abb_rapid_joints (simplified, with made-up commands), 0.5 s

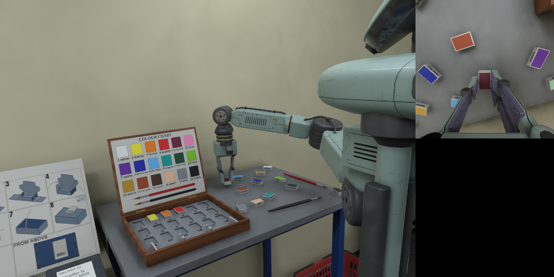R joints 34 102 -83 81 101 -99 62, 799 72 40, 0 0 -100, 25 97 0, 24. Torso joints 576. Base. Camera -176 548 422, 90 -38 -20, -40 -92 -6
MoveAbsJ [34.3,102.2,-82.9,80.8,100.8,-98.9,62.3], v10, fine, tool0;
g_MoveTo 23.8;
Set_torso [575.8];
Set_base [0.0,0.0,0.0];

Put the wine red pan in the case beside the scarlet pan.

MoveAbsJ [35.1,106.4,-77.4,92.8,107.3,-101.6,67.0], v200, fine, tool0;
g_MoveTo 14.0;
Set_torso [574.6];
